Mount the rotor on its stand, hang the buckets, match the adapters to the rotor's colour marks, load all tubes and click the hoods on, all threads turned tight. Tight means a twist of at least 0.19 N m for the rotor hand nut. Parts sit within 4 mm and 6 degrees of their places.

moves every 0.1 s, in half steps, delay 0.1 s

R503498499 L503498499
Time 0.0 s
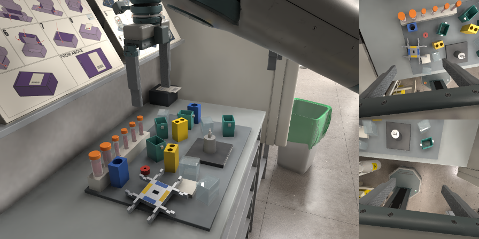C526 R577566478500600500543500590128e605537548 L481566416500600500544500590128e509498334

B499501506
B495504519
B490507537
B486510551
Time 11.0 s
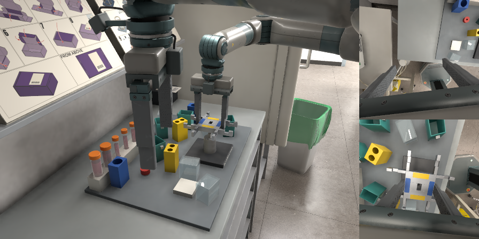C526 R523615463500600499592500461076e580545528 L489566357500600500516500599128e538497287

R501516498
R503522499
R503520499
R503514499
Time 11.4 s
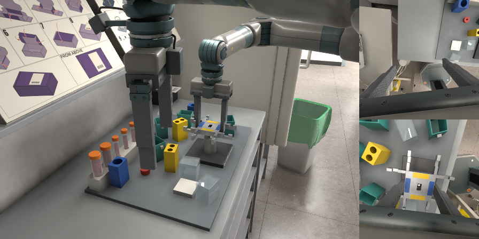C526 R523619463500600499592500461076e579547527 L489566357500600500516500599128e538497287

R503508499502502501500
R503506499
R503506499
hold
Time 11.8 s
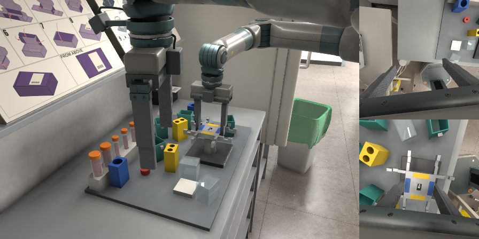C526 R523621463500600500592501460076e579549527 L489566357500600500516500599128e538497287

hold
hold
hold
R504502497
R504508497
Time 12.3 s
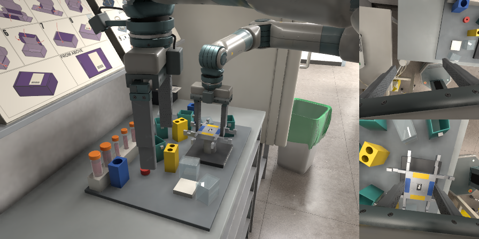C526 R523622463500600500592500460076e579549527 L489566357500600500516500599128e538497287

R503510499
R503508499
R503504499
hold
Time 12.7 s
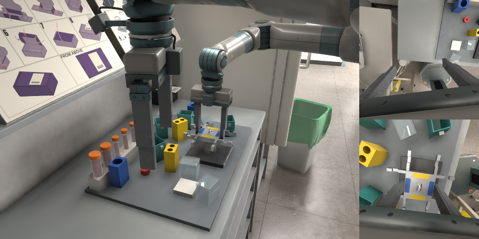C526 R523625463500600500592500460076e579550527 L489566357500600500516500599128e538497287

hold
hold
R503500499500500500514
hold
hold
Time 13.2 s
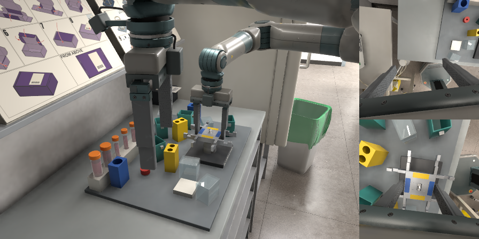C526 R523625463500600500592500460090e579551527 L489566357500600500516500599128e538497287

hold
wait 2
R501472498500498500500
R496446495500496500500e491470495 Le497504505
R476432485500490500500e477460483
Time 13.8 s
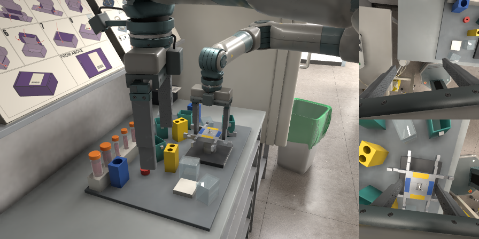C526 R523623463500600500592500461090e579550527 L489566357500600500516500599128e538497287

R457440475500482500500
R430460461500470500500
R411482451500462500464
R400500445500458500500
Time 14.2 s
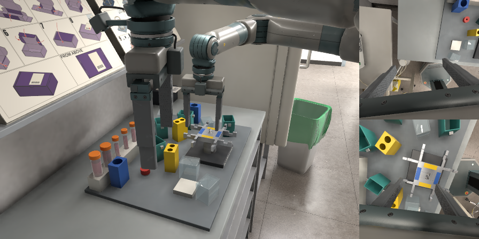C526 R514613458500600500596500473090e574544523 L489566357500600500516500599128e538498287

R395510445502456501500
R395512445501456503500
R395512445501456503500
R395512445501456503500
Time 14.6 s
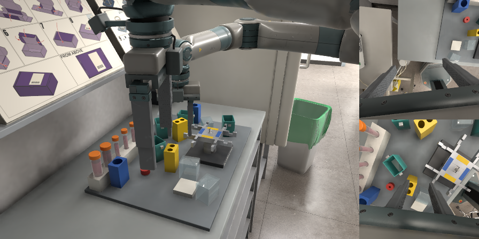C526 R495615449501600500600499500054e560545508 L488566357500600500516500599128e538498287

R395514445501456503500
R399516447501458503500
R410522453501462503500
R433542465501472503500
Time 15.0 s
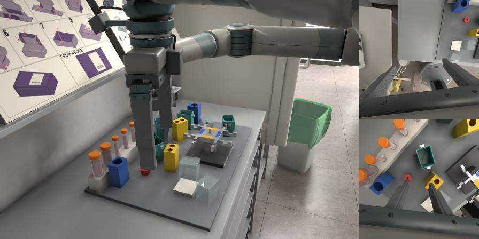C526 R476618439501600500597499526054e549547489 L488566357500600500516500599128e538498287

R459564479501482503500
R483572493501490503500
R495564502
R501540503
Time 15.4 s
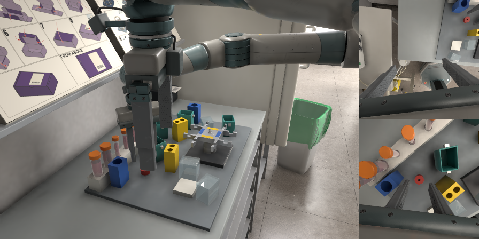C526 R469628435501600500593499537054e544552476 L488566357500600500516500599128e538498287

R502518501
hold
hold
hold
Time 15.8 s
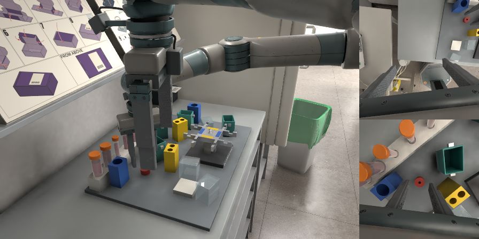C526 R468632435500600500593500537054e544555475 L489566357500600500516500599128e538498287

hold
hold
R505498503
R504498505
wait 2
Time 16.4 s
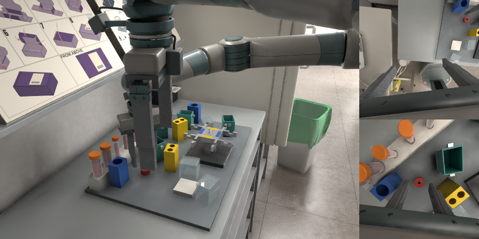C526 R469632436500600500593500537054e544555476 L489566357500600500516500599128e538498287

hold
R504516500
R504534500
R504548500
R502544501
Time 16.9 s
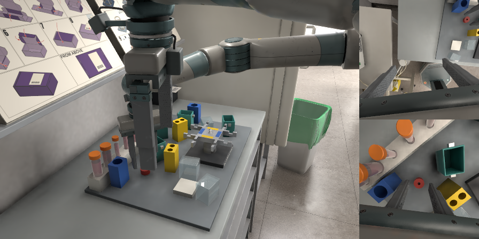C526 R469635436500600500593500537054e544557475 L489566357500600500516500599128e538498287

R503530499
hold
hold
R504498502500500500485
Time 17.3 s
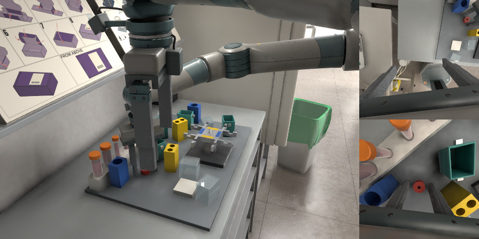C526 R469642436500600500593500537054e544560474 L488566357500600500516500599128e538498287

hold
hold
hold
R502496501500500500485
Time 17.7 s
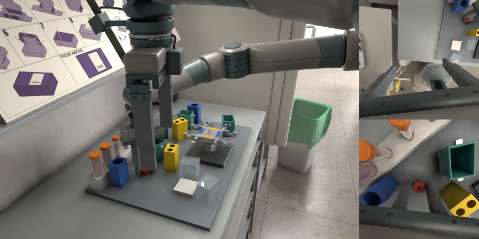C526 R469642436500600500593500537039e544560474 L489566357500600500516500599128e538498287

hold
hold
hold
hold
R504498502499500502490
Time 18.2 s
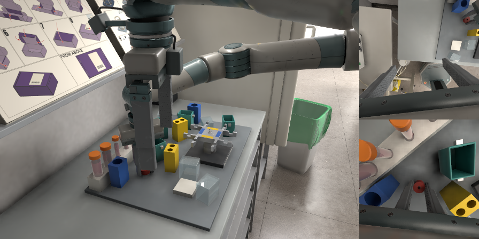C526 R469642436500600500593499537030e544560474 L489566357500600500516500599128e538498287

hold
hold
hold
hold
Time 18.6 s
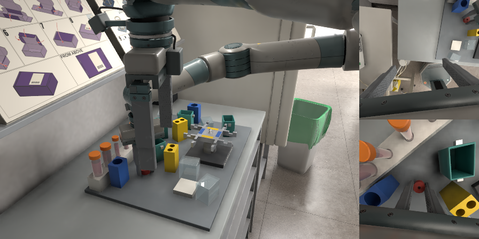C526 R469642436500600500593500537030e544560475 L489566357500600500516500599128e538498287

R506470501
R510438503500498500500
R522402509500492500500
R536388517501486498500
R555394529501478498500
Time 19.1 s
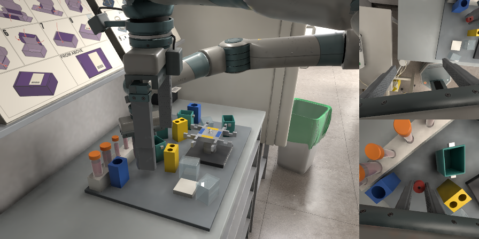C526 R470633436500600500592500538030e545555478 L488566357500600500516500599128e538498287

R573414538499472497500
R593444546499464497500
R605466553499458497500
R614478558499454497500
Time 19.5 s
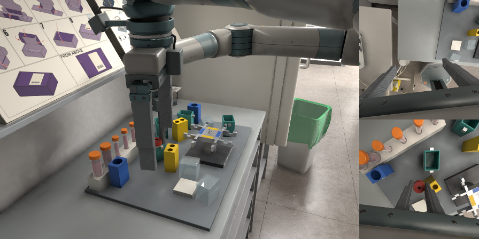C526 R481617442499600500585500553030e551547493 L489566357500600500516500599128e538498287

R616482559499454497500
R618484559499454497500e569490593 Le495506506
R616486559499454497500
R614486558499454497500
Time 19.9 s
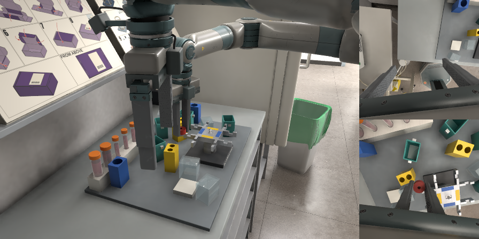C526 R501613452499600500567501574030e563545512 L489566357500600500516500599128e538498287

R608490552501456498500
R587502541501464498500
R561518530501476498500
R535518516499486497500
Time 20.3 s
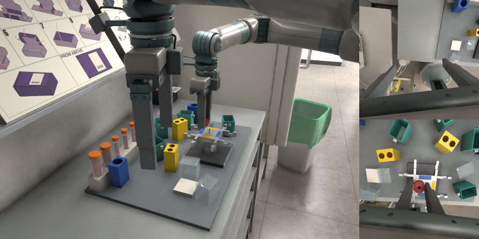C526 R519612461499600500545501589030e577544525 L489566357500600500516500599128e538498287

hold
hold
hold
hold
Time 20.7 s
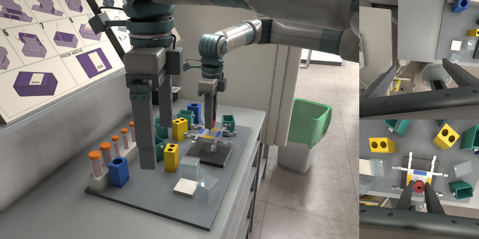C526 R523614464500600499539500592030e580545528 L488566357500600500516500599128e538498287

hold
hold
R501500498
R502500496
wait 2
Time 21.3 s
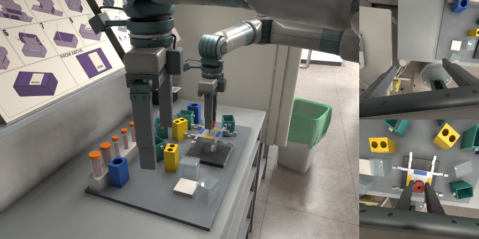C526 R523615463500600499540500592030e580545528 L489566357500600500516500599128e538498287

hold
R501502498
R501506498503500499500
R503508499
R503508499
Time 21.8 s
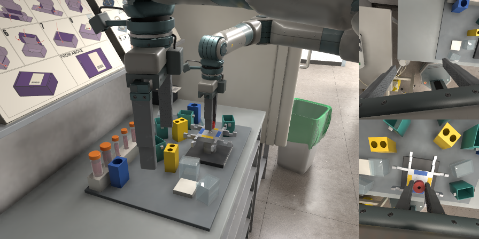C526 R523615463501600500539500592030e579546527 L489566357500600500516500599128e538498287

R503506499
R503506499
hold
hold
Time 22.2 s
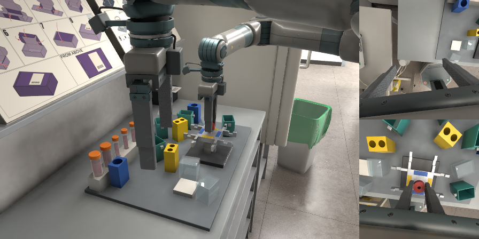C526 R523617463500600501539499592030e579546527 L489566357500600500516500599128e538498287

hold
R503502499
R503504499
R503506499
R503506499500508500500
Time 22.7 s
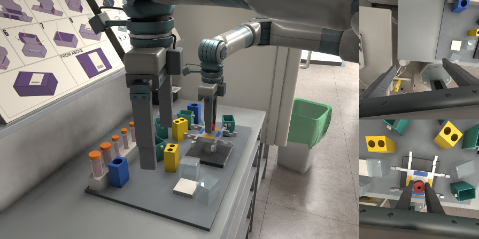C526 R523618463500600501539499592030e579547527 L489566357500600500516500599128e538498287

R503504499498546499500
R503502499500588500500e498502499
R503502499500618500500
R503502499500630500500
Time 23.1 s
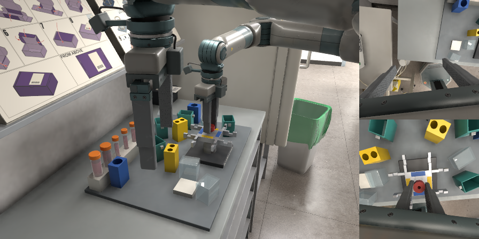C526 R523618463500600500567499574030e579547527 L489566357500600500516500599128e538498287

R503502499500634500500
R503502499500634500500e498500499
R503502499500634500500
R503502499500634500500
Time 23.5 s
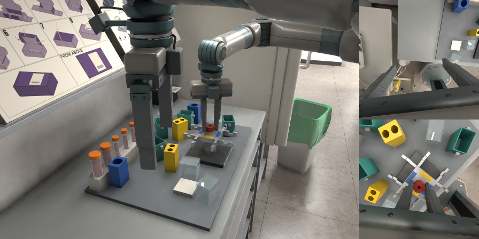C526 R523618463501600500600499502030e579548527 L489566357500600500516500599128e538498287

R503502499500634500500
R503502499500634500500
R504502497500634500500e500506500
R504502497500634500500
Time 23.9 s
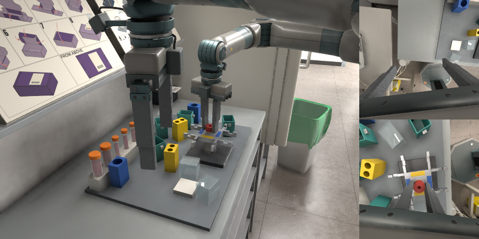C526 R523618463501600500569499428030e579548527 L489566357500600500516500599128e538498287

R504502497500634500500
R504502497500634500500e498502499
R504500497500632500500
R504500497500632500500
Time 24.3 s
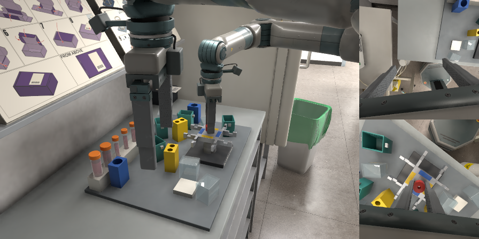C526 R523618463500600500495500400030e579548527 L489566357500600500516500599128e538498287

R504500497500634500500
R504500497500634500500
R504500497500634500500e498502499
R504500497500634500500
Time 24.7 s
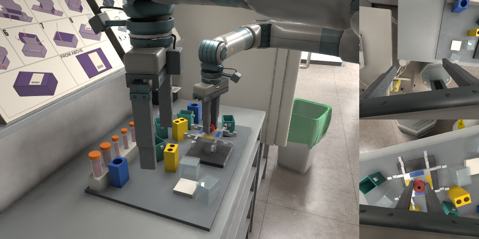C526 R523618463500600500424500436030e580549528 L489566357500600500516500599128e538498287

R504500497500634500500
R504500497500626500500
R504500497500586500500
R504500497500544500500
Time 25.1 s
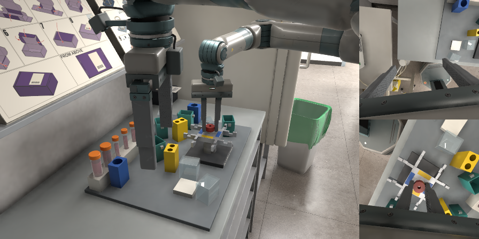C526 R523618463500600500400500509030e580550528 L489566357500600500516500599128e538498287

hold
hold
hold
R504500497500498500514
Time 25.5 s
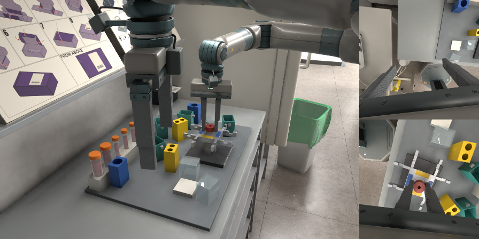C526 R523618463500600500402500521030e580550527 L489566357500600500516500599128e538498287

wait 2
R503498499500500500500
hold
R500498500
R500498500500492500500
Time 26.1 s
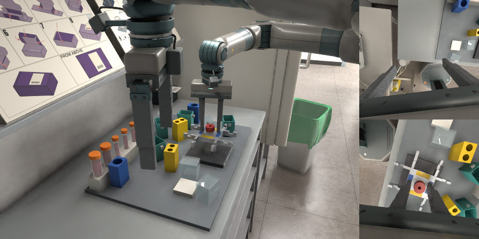C526 R523619463500600500402500520044e580550527 L489566357500600500516500599128e538498287

R500498500500454500500e498496499
R501498498500410500500
R503498499500380500500
R503498499500370500500
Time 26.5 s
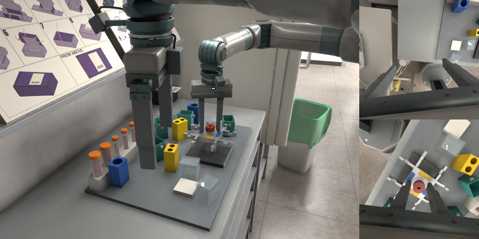C526 R523619463500600500401500486044e579549527 L489566357500600500516500599128e538498287

R503498499499368502500e498494499
R502498501499368502500
R503498499499366502500
R501496498500366500500
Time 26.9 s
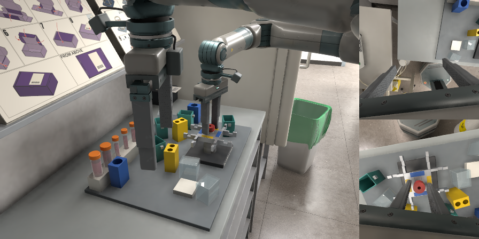C526 R523619463500600499442499418044e580549528 L489566357500600500516500599128e538498287

R501498498502366501500
R501498498502366501500e494498495
R503498499500366500500
R503498499500366500500
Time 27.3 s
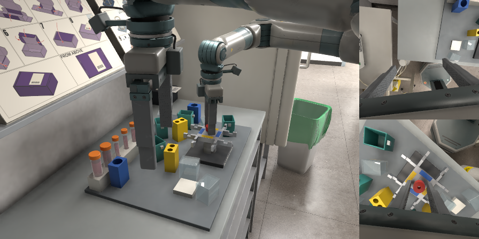C526 R523619463500600500522500402044e579549527 L489566357500600500516500599128e538498287

R503500499500366500500e498498499
R503498499500366500500
R503498499500368500500
R503498499500368500500
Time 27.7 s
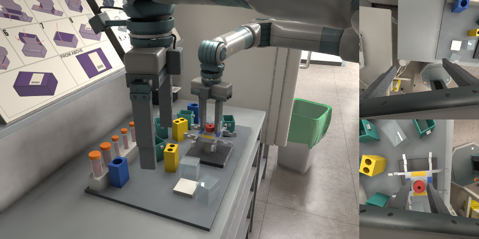C526 R523619463500600500587500450044e579548527 L489566357500600500516500599128e538498287

R503498499500366500500e494496495
R502498501500366500500
R501498498500366500500
R503498499500368500500
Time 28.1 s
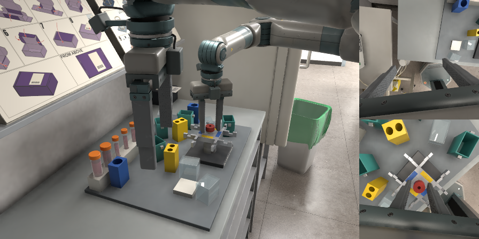C526 R523619463500600500595500530044e579547527 L489566357500600500516500599128e538498287

R503498499500366500500
R503498499500366500500e496492498
R503498499500366500500
R501496498502366501500
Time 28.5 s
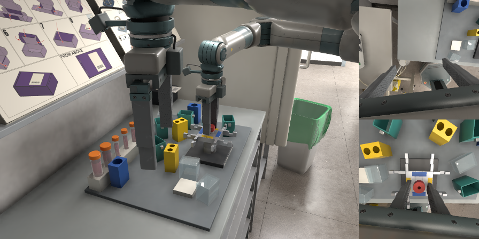C526 R523619463500600500543500590044e579547527 L489566357500600500516500599128e538498287

R501496498502366501500
R501498498500374500500
R503500499500414500500
R502498501500456500500
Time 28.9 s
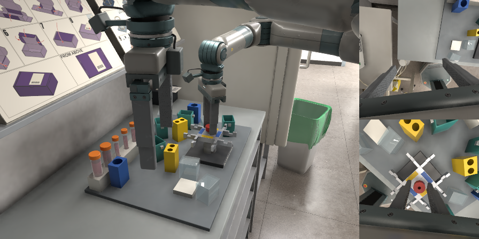C526 R523619463500600500465500594044e579547527 L489566357500600500516500599128e538498287

hold
R503498499500498500479
hold
hold
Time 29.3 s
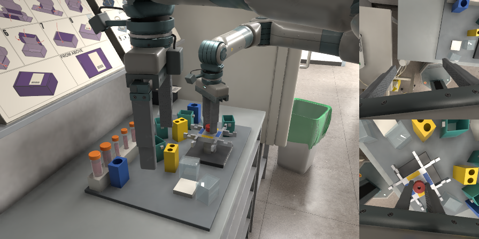C526 R523619463500600500455500589031e579547527 L489566357500600500516500599128e538498287

hold
R503498499500508500500
R503498499500546500490
R503498499500590500500e494496495
R503498499500620500500
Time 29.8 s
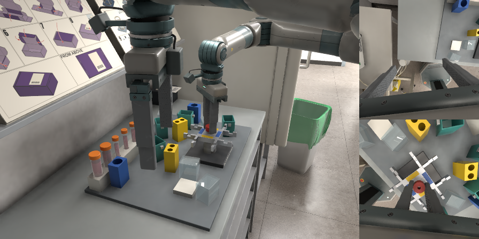C526 R523619463500600500470500595030e579547527 L489566357500600500516500599128e538498287

R503498499500630500500
R503498499500632500500
R503498499500634500500
R503498499500634500500e498504499
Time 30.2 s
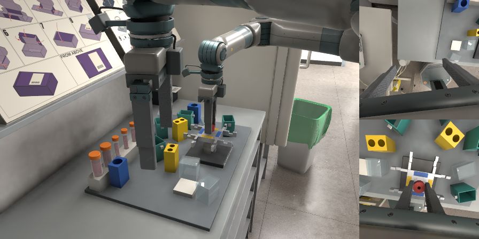C526 R523619463500600500547500588030e579547527 L489566357500600500516500599128e538498287

R503498499500634500500
R503498499500634500500
R503498499500634500500e498498499
R503498499500634500500
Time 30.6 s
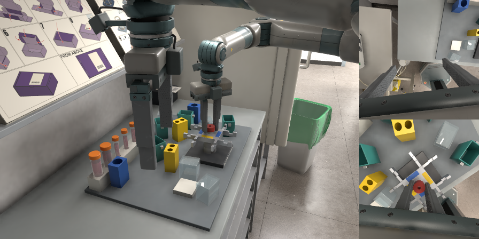C526 R523619463501600500597499525030e579548527 L489566357500600500516500599128e538498287

R501498498500634500500
R501498498500634500500
R501498498500634500500
R501498498500634500500
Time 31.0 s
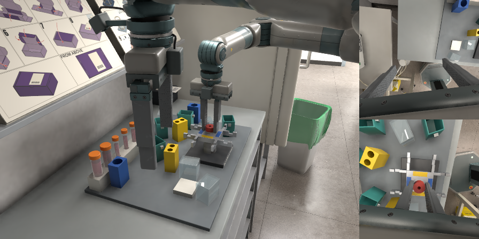C526 R523619463501600500584499445030e579548527 L489566357500600500516500599128e538498287

R501498498500634500500e498498499
R501498498500634500500
R501498498500634500500
R501498498500634500500
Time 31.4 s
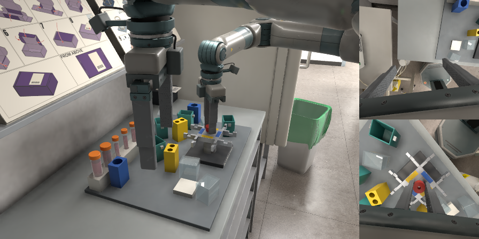C526 R523619463501600500516500401030e579548527 L489566357500600500516500599128e538498287

R501498498500634500500
R501498498500634500500
R501496498500634500500e498500499
R501496498500634500500
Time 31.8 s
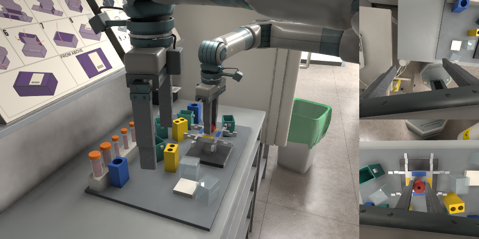C526 R523619463500600500438500421030e579549527 L489566357500600500516500599128e538498287

R501496498500634500500
R501496498500634500500
R501496498500626500500
R503496499500588500500
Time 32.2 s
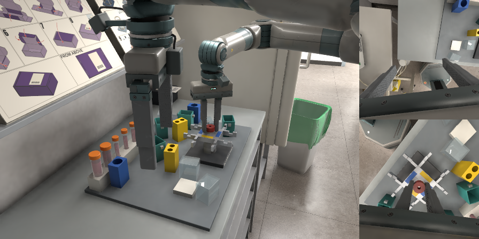C526 R523619463500600500400500492030e580550527 L489566357500600500516500599128e538498287

R503496499500544500500e498494499
hold
hold
hold
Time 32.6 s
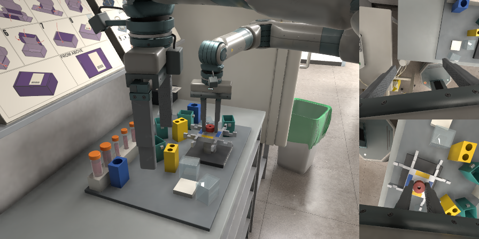C526 R523619463500600500402500521030e580549527 L489566357500600500516500599128e538498287

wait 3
R503494499
hold
hold
R503494499500500500514
hold
hold
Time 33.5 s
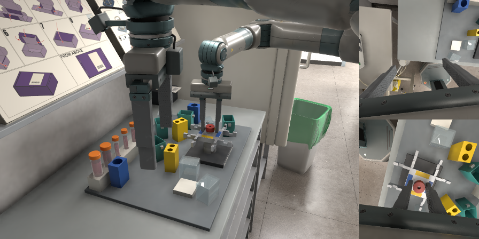C526 R523619463500600500402500521044e580549528 L489566357500600500516500599128e538498287

hold
R503500499500476500500
R503500499500432500500
R503498499502394501500
